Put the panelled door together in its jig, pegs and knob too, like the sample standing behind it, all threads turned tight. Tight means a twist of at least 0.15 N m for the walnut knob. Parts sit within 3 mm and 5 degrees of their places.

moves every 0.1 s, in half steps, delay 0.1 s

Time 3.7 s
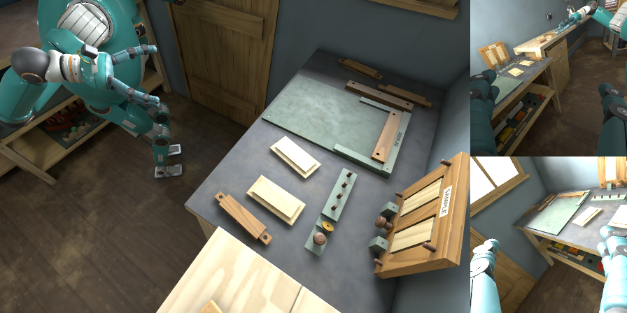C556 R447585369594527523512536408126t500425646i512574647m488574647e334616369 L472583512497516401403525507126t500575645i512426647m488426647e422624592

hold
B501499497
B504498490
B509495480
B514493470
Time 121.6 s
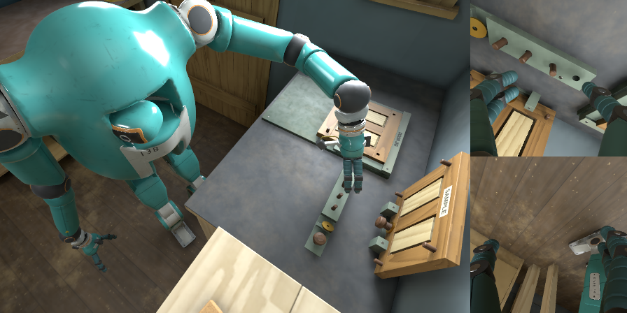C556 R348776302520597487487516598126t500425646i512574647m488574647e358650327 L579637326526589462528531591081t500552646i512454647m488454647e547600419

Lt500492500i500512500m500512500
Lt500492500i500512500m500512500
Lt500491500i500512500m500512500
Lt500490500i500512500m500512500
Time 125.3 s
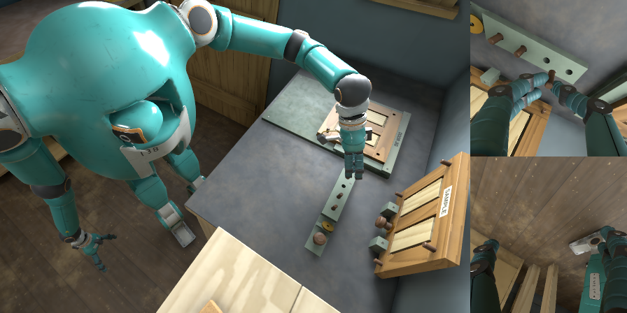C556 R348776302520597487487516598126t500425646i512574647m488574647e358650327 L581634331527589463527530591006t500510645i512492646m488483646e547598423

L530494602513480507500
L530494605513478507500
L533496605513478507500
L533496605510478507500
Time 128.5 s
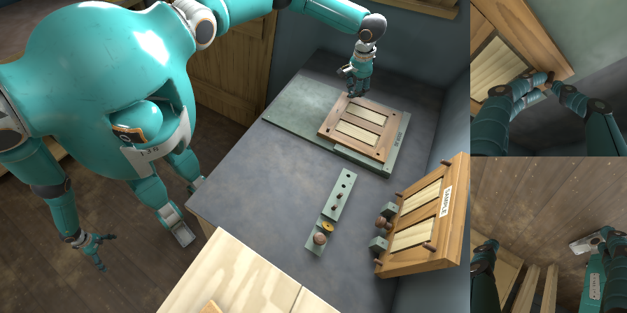C556 R348776302520597487487516598126t500425646i512574647m488574647e358650327 L608638415521598504473502596008t500511646i512490648m488483646e535574456

L500486500501506496500t500503500i500498499m500496500
L499476501503510491500t500504499i500496499m500495500
L497470500502514489500t500509500i500490500m500494500
L497472494504516487500m500497500
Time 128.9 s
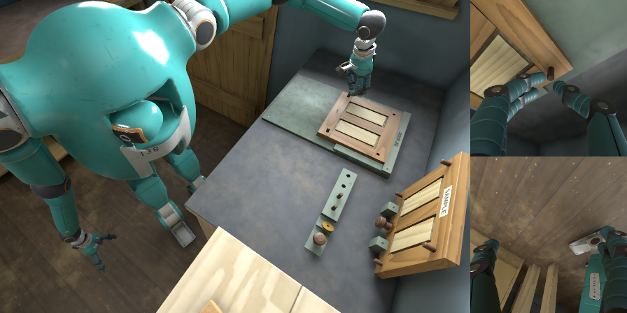C556 R348776302520597487487516598126t500425646i512574647m488574647e358650327 L607633415527596504480502598018t500517645i512486646m488478646e533569458

L495484482504516487500m500501500
L495496473504516487500
L495500473504514490500
L494500478503510491500
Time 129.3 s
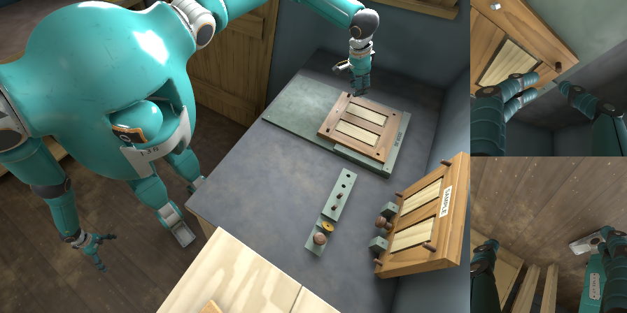C556 R348776302520597487487516598126t500425646i512574647m488574647e358650327 L606631411536593503492500600026t500522646i512479647m488478646e531565459

hold
hold
L500502500
hold
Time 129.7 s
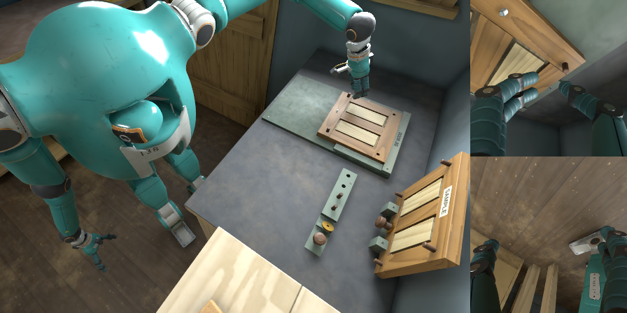C556 R348776302520597487487516598126t500425646i512574647m488574647e358650327 L606631409538592502494500600026t500522646i512479647m488479646e531565460

hold
hold
L497504503
L496510504
L497516503
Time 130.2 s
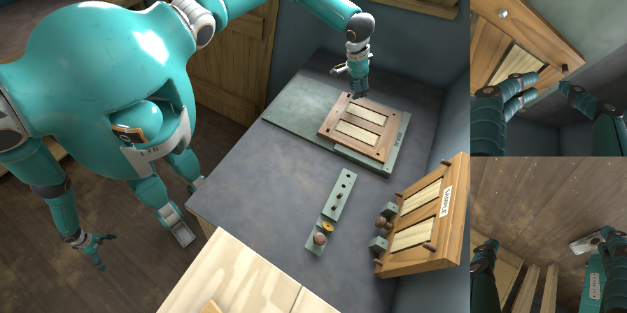C556 R348776302520597487487516598126t500425646i512574647m488574647e358650327 L605632409538593502494500600026t500522646i512479647m488479646e531566460

L499514501
L501514501
L501514501
L503514500
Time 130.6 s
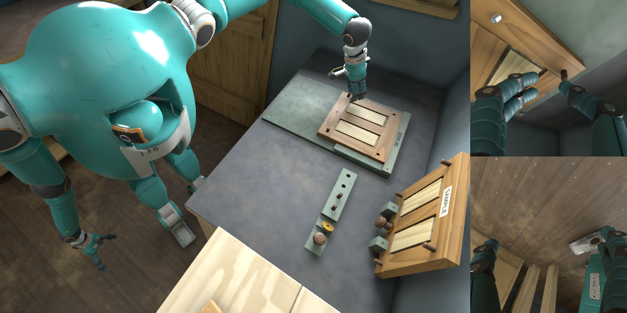C556 R348776302520597487487516598126t500425646i512574647m488574647e358650327 L605635410538593502494500600026t500522646i512479647m488479646e531568460

L503514500
L501518501
L501522501
L501526501
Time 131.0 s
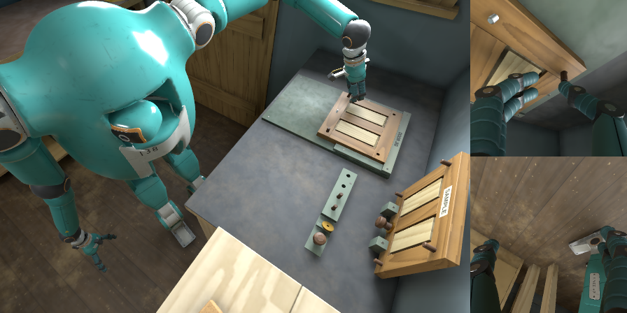C556 R348776302520597487487516598126t500425646i512574647m488574647e358650327 L606636410539592503493499600025t500521645i512479647m488479646e531568460

L500526500
L500528500
Lt500501502
L500530503t500501502
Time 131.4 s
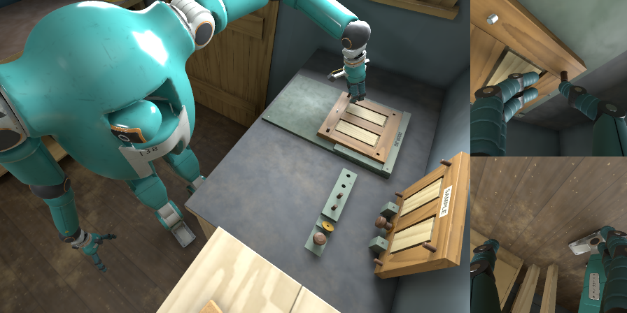C556 R347776302520597487487515598126t500425646i512574647m488574647e358650327 L606636410539592504493498600026t500522644i512479647m488479646e532569459

hold
hold
L503494500t500499502i500504500m500504500
L500482497494502503500t500498501
L493468472493506502500t500499500i500502500m500501500
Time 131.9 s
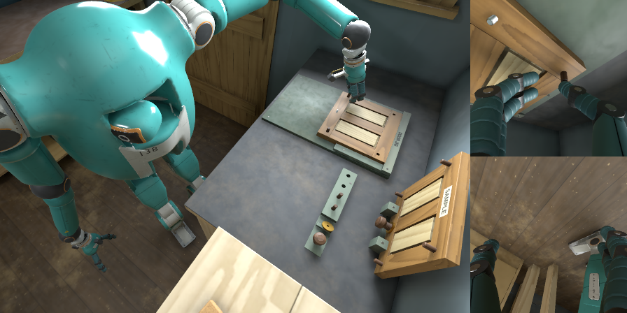C556 R347776302520597487487515598126t500425646i512574647m488574647e358650327 L605636410538592504493498600025t500522645i512480647m488479646e532568459

L480462443492508500500t500494498i500505499m500504499
L473474420490512502500t500498500i500501500m500501500
L470496409489514503500t500496499i500503499m500503500
L470504403489514503500t500500501i500499500m500500501
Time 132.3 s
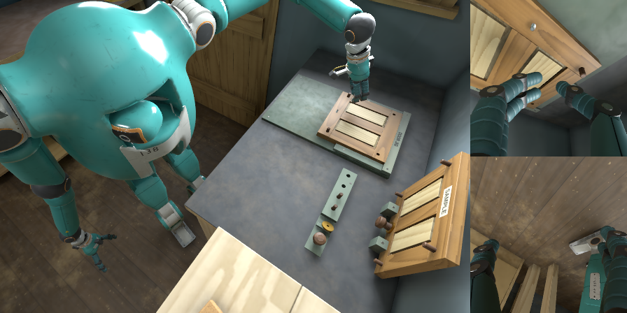C556 R348776302520597487487516598126t500425646i512574647m488574647e358650327 L601629396537593495501505600017t500518645i512484646m488483646e534568457

L467504403489514503500
L467504403489514503500
L467506403490516502500t500501500
L467506403490516502500
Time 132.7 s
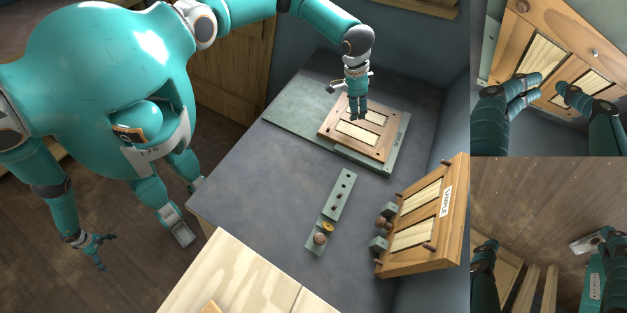C556 R348776302520597487487516598126t500425646i512574647m488574647e358650327 L594630375534593484511513599017t500518646i512484646m488483647e540579449

L468504405489514503500
L468504405489514503500
L468504405487514502500
L468506405487514502500
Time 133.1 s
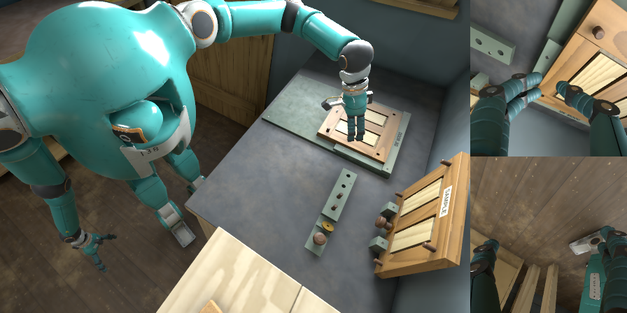C556 R348776302520597487487516598126t500425646i512574647m488574647e358650327 L587631357530592475520520596018t500518646i512484646m488483647e543586441

L468506405489514503500
L470504403490514502500
L468506405490514502500
L470514412490512502500
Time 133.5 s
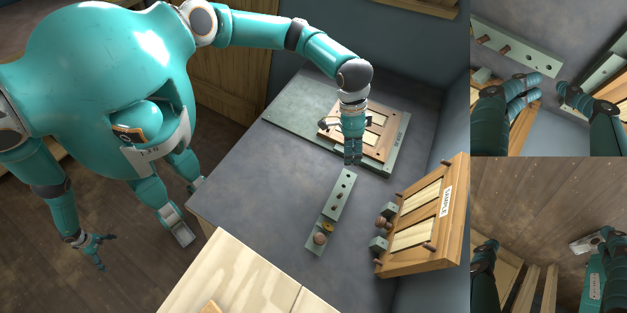C556 R348776302520597487487516598126t500425646i512574647m488574647e358650327 L580632336525590464530528591018t500518646i512484646m488483647e547594427

L473522420493508502500
L480524440
L486520459
L494512480
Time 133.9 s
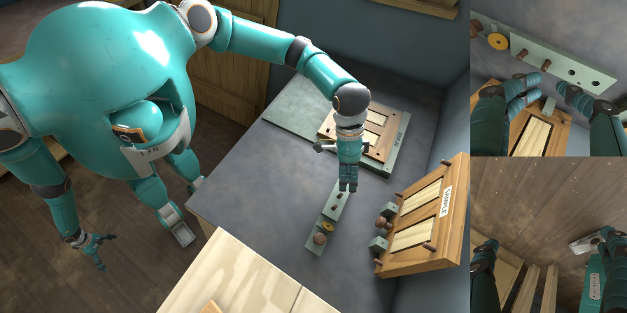C556 R348776302520597487487516598126t500425646i512574647m488574647e358650327 L574636318522588459535532588018t500518646i512484646m488483647e548601414

hold
hold
L501512499500500497500
L501524496501500496500
